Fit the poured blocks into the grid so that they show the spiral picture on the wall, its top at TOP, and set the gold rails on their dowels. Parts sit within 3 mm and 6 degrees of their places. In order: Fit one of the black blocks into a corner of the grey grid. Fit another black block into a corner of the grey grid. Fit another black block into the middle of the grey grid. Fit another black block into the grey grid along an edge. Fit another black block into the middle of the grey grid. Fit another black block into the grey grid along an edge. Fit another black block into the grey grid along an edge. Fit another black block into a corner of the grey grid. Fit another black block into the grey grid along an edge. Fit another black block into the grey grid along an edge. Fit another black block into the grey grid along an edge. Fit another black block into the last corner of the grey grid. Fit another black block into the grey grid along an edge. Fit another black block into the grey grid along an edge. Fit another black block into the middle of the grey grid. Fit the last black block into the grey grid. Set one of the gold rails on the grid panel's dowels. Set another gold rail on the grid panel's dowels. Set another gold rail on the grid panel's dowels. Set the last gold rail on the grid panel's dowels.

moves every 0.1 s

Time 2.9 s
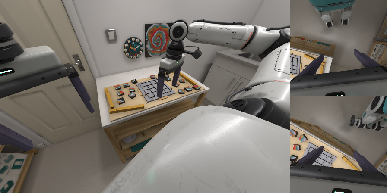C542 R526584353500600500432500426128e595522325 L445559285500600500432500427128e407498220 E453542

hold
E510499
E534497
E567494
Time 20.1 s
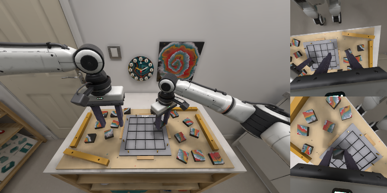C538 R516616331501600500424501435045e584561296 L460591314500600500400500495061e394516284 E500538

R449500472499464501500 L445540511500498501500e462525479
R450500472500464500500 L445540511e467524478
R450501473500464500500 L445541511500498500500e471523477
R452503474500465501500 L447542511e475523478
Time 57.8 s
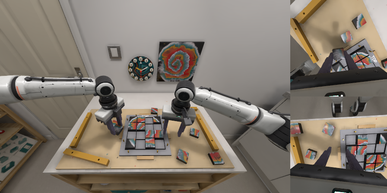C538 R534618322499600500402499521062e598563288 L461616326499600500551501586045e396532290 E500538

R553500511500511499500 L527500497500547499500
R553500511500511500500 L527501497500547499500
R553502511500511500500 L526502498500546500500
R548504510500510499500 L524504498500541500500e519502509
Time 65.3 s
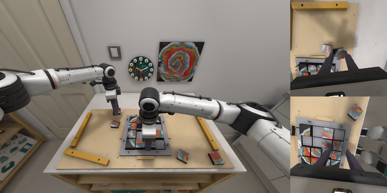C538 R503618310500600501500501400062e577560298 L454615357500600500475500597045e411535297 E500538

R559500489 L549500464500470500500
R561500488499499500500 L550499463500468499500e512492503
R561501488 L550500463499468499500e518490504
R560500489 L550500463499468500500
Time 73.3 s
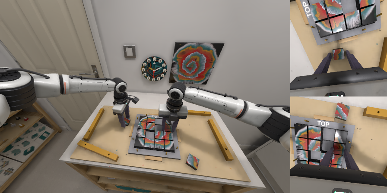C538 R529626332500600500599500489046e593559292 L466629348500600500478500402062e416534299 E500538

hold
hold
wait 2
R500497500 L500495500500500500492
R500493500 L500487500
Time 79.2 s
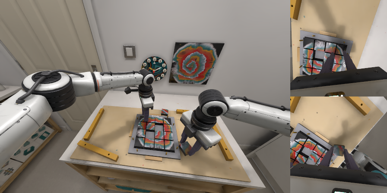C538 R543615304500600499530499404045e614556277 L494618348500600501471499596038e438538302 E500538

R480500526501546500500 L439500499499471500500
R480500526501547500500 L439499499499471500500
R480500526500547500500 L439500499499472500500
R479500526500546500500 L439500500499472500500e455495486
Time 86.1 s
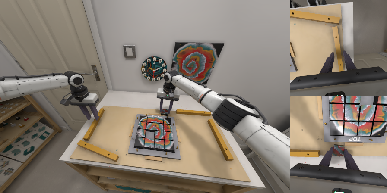C538 R531627369500600500403500523045e563558301 L418620347500600500400500504038e385534282 E500538

R500478500500498499500
R499472498499495500500
R496475494499487500500e508486500
R493485489500476500500
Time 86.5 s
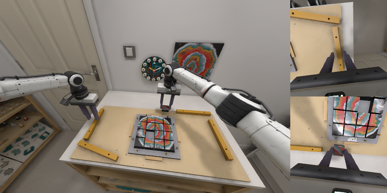C538 R530617368500600500401500513045e565553302 L418620347500600500400500504038e385534282 E500538

R490494483500465500500
R487499479499456500500
R485500477499452500500
R485500476499450500500 L499500500
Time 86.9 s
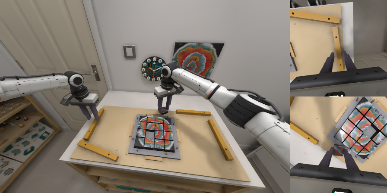C538 R525615359500600500412501452045e571555301 L418620347500600500400500504038e385534282 E500538

R486500476499450500500e509501498
R485500476499450500500e508499498
R485500476500450500500e507498499
R485500476499449500500
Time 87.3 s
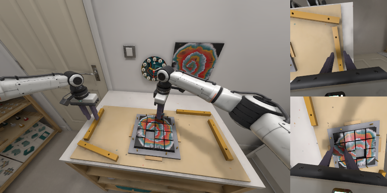C538 R518615349501600501469501405045e575555300 L418620347500600500400500504038e385534282 E500538

R485500477499449500500
R485500476499450501500
R485501476499450501500
R485500477500450500500
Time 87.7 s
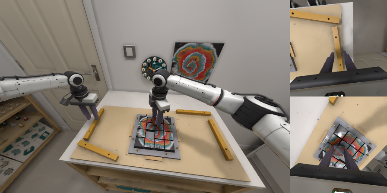C538 R512615338500600500544500410045e576555300 L418620347500600500400500504038e385534282 E500538

R485501477500450500500
R485502477500450500500e498497501
R487504478499454500500e498497501
R489505482499462500500
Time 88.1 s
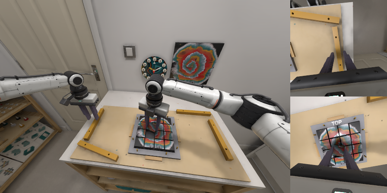C538 R506616328500600500593500463045e575554300 L418620347500600500400500504038e385534282 E500538

R492506488500474500500
R495504494500486501500
R498503497500494501500
R500501499500498500500
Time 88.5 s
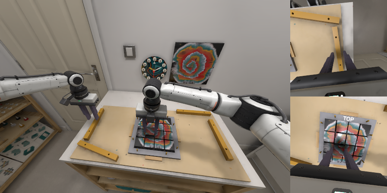C538 R503618325500600500599500489045e574555300 L418620347500600500400500504038e385534282 E500538

hold
hold
hold
R500506500 L500506500
R500511500 L500513500
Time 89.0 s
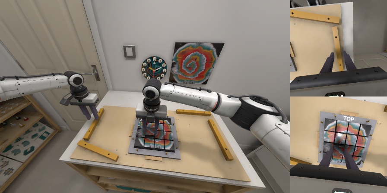C538 R503619325500600500599500489045e574556300 L418620347500600500400500504038e385534282 E500538

R500512500 L500515500
R500509500 L500513500
R500506500 L500508500
R500504500 L500505499
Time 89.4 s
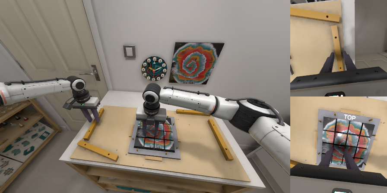C538 R503623325500600500599500489045e574558299 L418626347500600500400500505038e385537282 E500538

L500502500
L500501500
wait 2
R500500500500500500510 L500500500500500500475
hold
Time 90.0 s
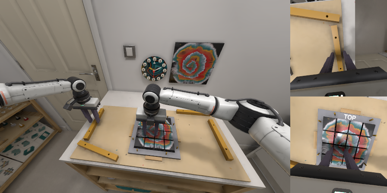C538 R503624325500600500599500489045e574558299 L418627347500600500400500504038e385537282 E500538

hold
hold
hold
hold
R500498500 L500495500
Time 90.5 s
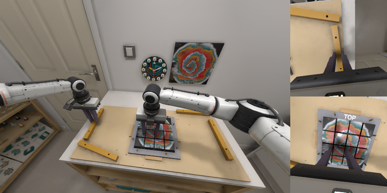C538 R503624325500600500599500489055e574558299 L418627347500600500400500504021e385537282 E500538

R500494500 L500486500
R502490501500501500500 L502476500
R505488503500503500500 L505470499
R514489508500508500483 L512473498499501500500e504484501
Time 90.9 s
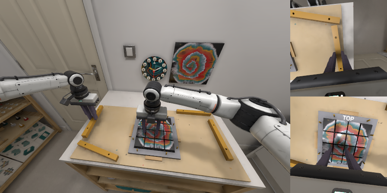C538 R504620325500600500599500487055e575556300 L419617347500600501400500504021e385534281 E500538

R526493514500515500500 L521484496e508487505
R538497521500522500500 L532493495e511496509
R548500526500527500500 L540498493500501500500e514497511
R553501529500530500500 L544500492500502500500
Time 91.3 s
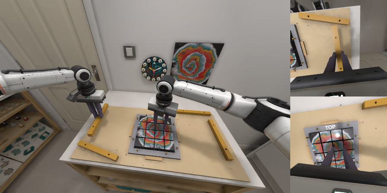C538 R520618334500600500591500458038e585555297 L432613344500600500400500506021e389530285 E500538

R554500530500532500500 L545500492
R554500530500532500500 L545500492
R554500530500531499500 L545500493500501499500
R554500530500531499500e513494494 L546500493500502499500e525497514
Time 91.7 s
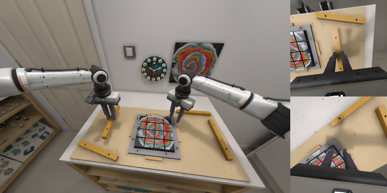C538 R543618347500600500560500420038e594555292 L452613341500600500400500507021e398530291 E500538

R554500530500531500500 L545500492e528496514
R554500530501531500500 L544500492500501500500e529498513
R553501529501531499500 L544502493500502500500e530501512
R548502527500528499500 L540504493e528502510
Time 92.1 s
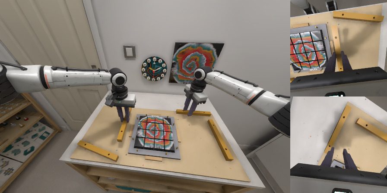C538 R567619360499600499517500401038e597553291 L471614338499600500401499510021e411529297 E500538

R540502523500524499500 L534505494e525503508
R528502516501517499500 L524505496
R515501509501509499500 L513504498
R506501504501503499500 L505502499
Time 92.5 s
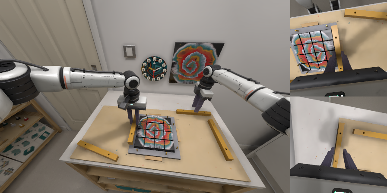C538 R580620367499600499490499401038e593552294 L482616336499600500401499510021e419530299 E500538

L501501500
hold
hold
L500503500500501500500
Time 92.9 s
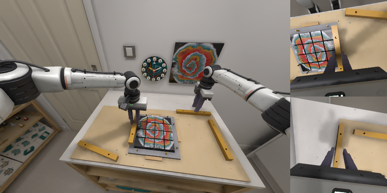C538 R581620368500600500490500401038e593552294 L483616336500600500401500510021e420530299 E500538

R500501501 L500506501
R500507501 L500507501
R499513500 L500506500
R499514500 L500505500
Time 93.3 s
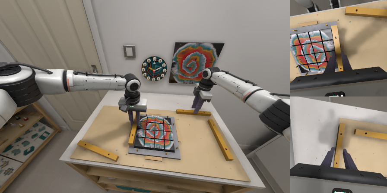C538 R580623368500600500490500401038e592553294 L483619336500600500401500511021e420532300 E500538

R500512500 L500504500
R500508500 L500504500
R500505500 L500504500
hold
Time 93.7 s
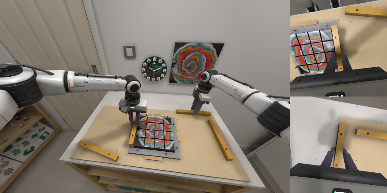C538 R581627368500600500490500401038e592555294 L483620336500600500401500511021e420533300 E500538

R500501501
hold
hold
R500500500 L500502500
L500501499
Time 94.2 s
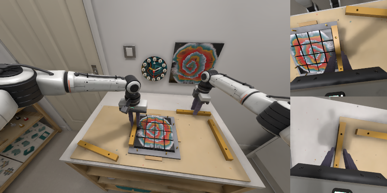C538 R580627368500600500490500401038e592555294 L483620336500600500401500511021e420533300 E500538

L501501499
hold
L501501501
hold
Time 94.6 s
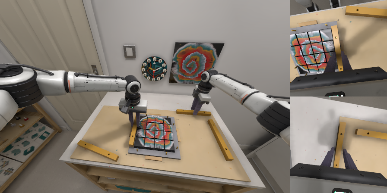C538 R580627368500600500490500401038e592555294 L483620336499600500401499511021e420533300 E500538

L500501501
hold
L499500500
hold
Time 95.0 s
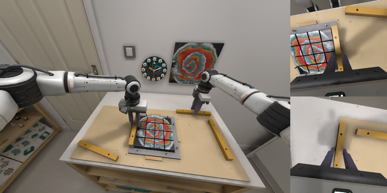C538 R580627368500600500490500401038e592555294 L483620336500600500401500511021e420533300 E500538

L500500500
L501500500
hold
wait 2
L500503500
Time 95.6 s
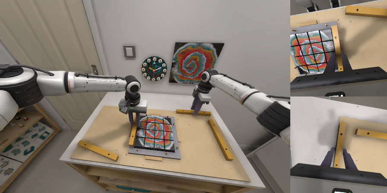C538 R580627368500600500490500401038e592555294 L483621336500600500401500511021e420533300 E500538

L500505500
L501506500
L501506500
L501504500
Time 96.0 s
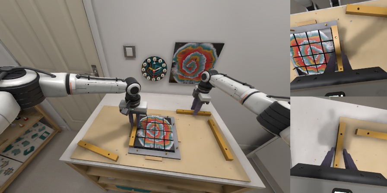C538 R580627368500600500490500401038e592555294 L483623336499600500401499511021e420534300 E500538

R500500500500500500475 L500502500500500500510
L500502500500500500508
hold
hold
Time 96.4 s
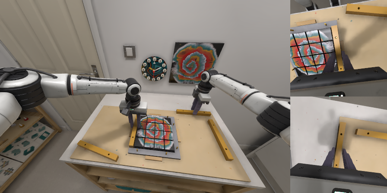C538 R580627368500600500490500401022e592555294 L483624336499600499401499511031e421535300 E500538

hold
hold
R500499500 L500499500
R500491500 L500496500
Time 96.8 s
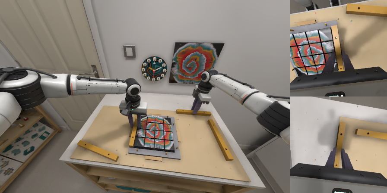C538 R580626368500600500490500401021e592555294 L483623336499600500401499511029e421535300 E500538

R499481500 L500492500500501499500
R496473500 L497489498500503499500
R491470498 L493489495500507500509e492490497
R477477496 L484492489500519500500e482490494
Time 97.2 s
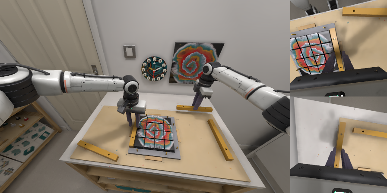C538 R577615367500600500490500401021e593551294 L481619334500600500402500520029e418532299 E500538

R462489494 L473496482500531500500
R447496493 L463499475500541500500
R438499492e481501509 L457499471500548500500
R435500490e477500510 L455500469500551500500
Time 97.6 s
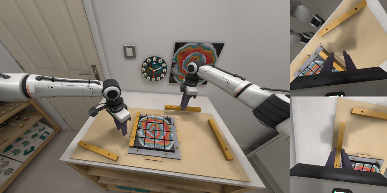C538 R554613364501600500490500401021e588551296 L464618323500600501434500575038e401531293 E500538

R435500490e473501510 L455500469499552501500
R436501491e469501510 L455501469499552501500
R438503491 L456502470499551500500
R446504492 L462502474499544500500e468502468
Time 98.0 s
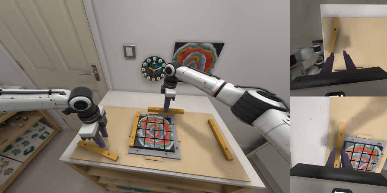C538 R526614360501600500490500401021e574551301 L445619310501600500504500600038e382532278 E500538

R457505493 L470502479500535501500e475500472
R474505496 L482502487500522501500
R488504499 L491502494499511501500
R496502500
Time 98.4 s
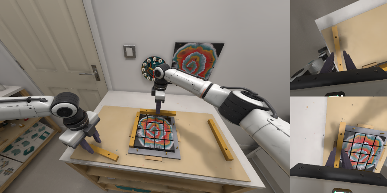C538 R516616358500600500490500401021e566552302 L438620305500600500532500595038e374532270 E500538

L499501499
L500500499500500500500
L500500500
hold
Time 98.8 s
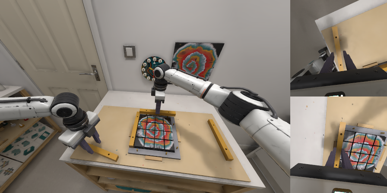C538 R516616358500600500490500401021e566552302 L438620305500600500533500595038e374532270 E500538

hold
hold
R500502500500501500500
R501505500
R501506500
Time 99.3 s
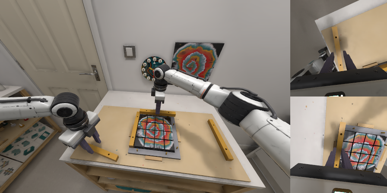C538 R516617358500600500489500401021e566553302 L438620305500600500532500595038e374532270 E500538

R500504500 L500501500500499500500
R500503500 L500507500
R499503500 L499513500
R500504500 L500514500
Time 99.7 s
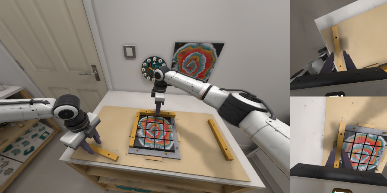C538 R516618358500600500489500401021e566554302 L438622305500600500532500595038e375534270 E500538

R500504500 L500512500
R500503500 L500508500
R500503500 L500505499
hold
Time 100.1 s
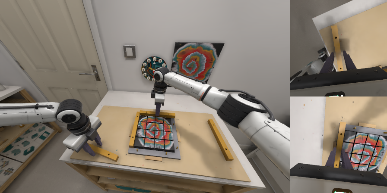C538 R516620358500600500489500401021e566554301 L438626305500600500532500595038e375535271 E500538

L500501500
hold
hold
R500503500
R500506500
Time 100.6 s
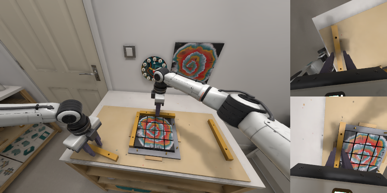C538 R516621358500600500489500401021e566555301 L438627305500600500532500595038e375535271 E500538

R500506500
R500505500
R500504499
R500503499500500500510 L500500500500500500474
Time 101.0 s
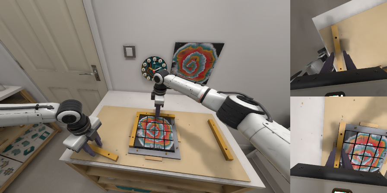C538 R516623358500600500489500401021e565556301 L438627305500600500532500595038e375535271 E500538

R500501500500500500508
hold
hold
hold
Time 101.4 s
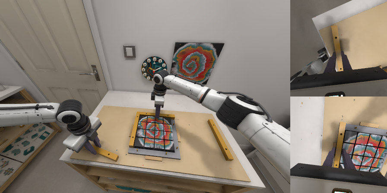C538 R516624358500600500489500401030e565556301 L438627305500600500532500595021e375535271 E500538

hold
L500498500
R500497500 L500491500
R501493499 L501482500
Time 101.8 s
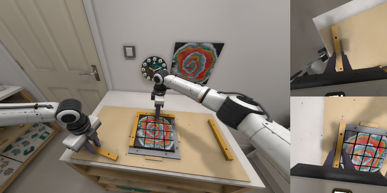C538 R516623358500600500489500401029e565556301 L438626305500600500532500595021e375535270 E500538

R504489498500502500500 L503473500
R508488496500505500509 L507469500e502485500
R520492491500512500500 L517477499500498500500e511485510
R534496485500519500500 L528489499500497500500
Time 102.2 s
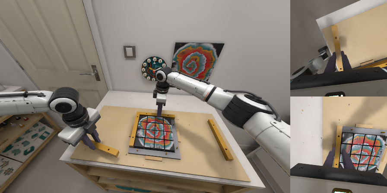C538 R521619356500600501480501402029e572555301 L442614305500600500530499595021e376530271 E500538

R547499480499525501500 L538497498500497500500
R553500477499529501500 L544499498500496500500
R556500475499531500500e553502475 L547500498500495500500
R557501475499532500500e550501471 L547500498500496500500
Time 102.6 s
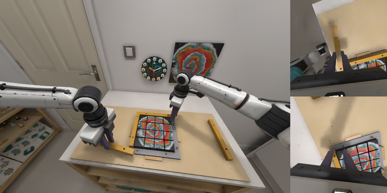C538 R543618347500600501442500419038e595557292 L460613304499600500525500597021e390527284 E500538

R557501475499532500500e546501468 L547500498500496499500
R557500474499532500500e543498465 L547500498500496499500
R557500475499532500500 L547500498500496499500
R557500475499532500500 L546500498500496499500e544497516
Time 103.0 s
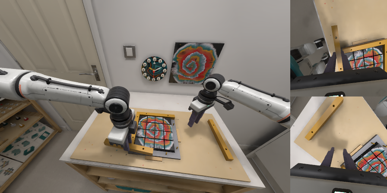C538 R568618336500600501410500456038e614557276 L480613303500600500519500598021e408527295 E500538

R556501475499531500500 L546501498500496500500
R554501476499530500500 L544502499500495500500
R547502479499526500500 L539504499501496499500
R537502484499521499500 L530506499501497499500
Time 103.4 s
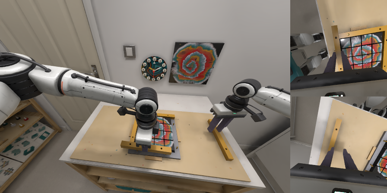C538 R591619326499600500400499499038e626554259 L499614302499600500512500599021e427527300 E500538

R522502490500513499500 L519505499
R510502495500506500500 L509503500
R504501498
L500500500
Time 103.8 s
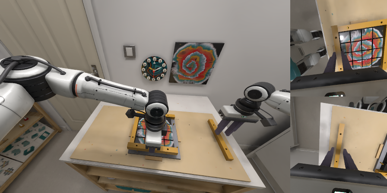C538 R597619323500600500401499512038e629553254 L505616302500600500511500599021e432529301 E500538

hold
hold
L500503500
L500505499500499500500
L500506499
